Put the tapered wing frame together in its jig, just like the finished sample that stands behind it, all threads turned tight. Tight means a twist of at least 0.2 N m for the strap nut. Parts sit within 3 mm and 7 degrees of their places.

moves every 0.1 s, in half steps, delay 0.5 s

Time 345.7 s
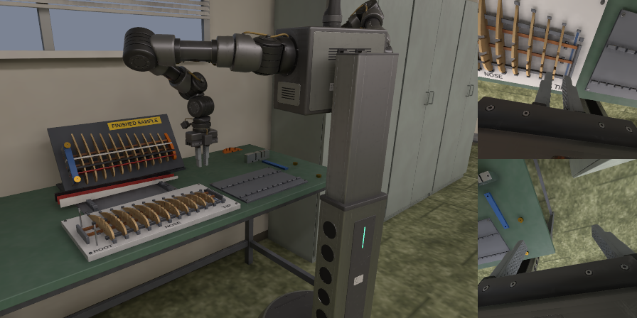C517 R606564713500600500579500561110e652460687 L466603562500600500578500563018e425500530

B500500424
B500500421
B500500420
B500500419
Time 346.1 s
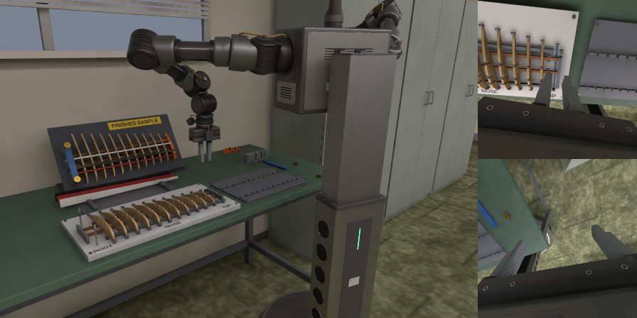C517 R628564708500600500587500549110e670460676 L467603578500600500586500551018e422500552

B501500422
B501500426
B500500433
B500500439
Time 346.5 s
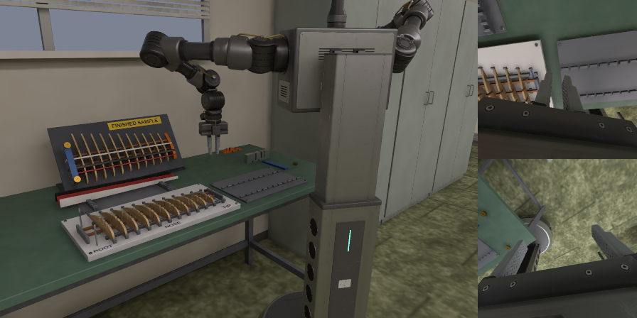C517 R660564695500600500596500529110e694460654 L475603604500600500595500531018e425500588

B500500447
B500500457
L498500500 B500500468
R498500502 B500500479
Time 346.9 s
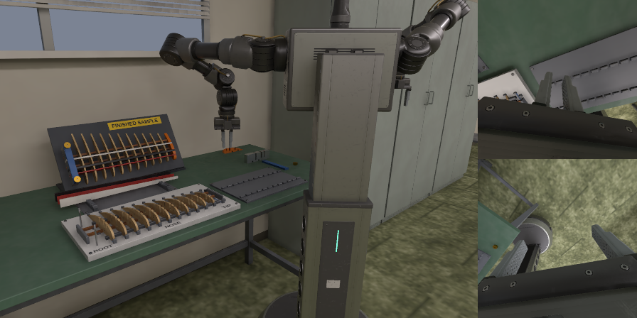C517 R690564674500600500600500506110e713460627 L488603628500600500600500508018e436500624

B500500490
R496498504 L496500498
hold
hold
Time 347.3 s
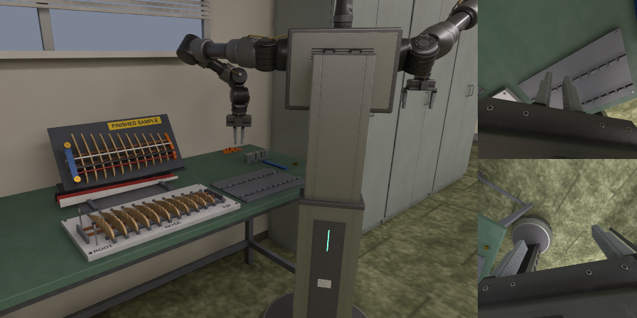C517 R707564655500600500599500490110e722460605 L501602642500600500600500492018e449500647

hold
L502500500
hold
hold
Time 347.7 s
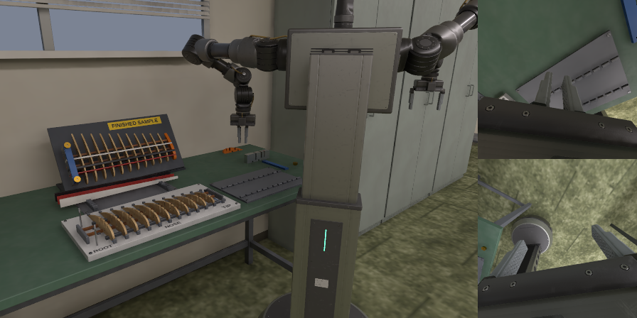C517 R710564650500600500599500486110e724460600 L504602645500600500599500488018e452500652

hold
R500502500 L500502500
R500512500e500512500 L500512500e500512500
R500526500e500526500 L500526500e500526500
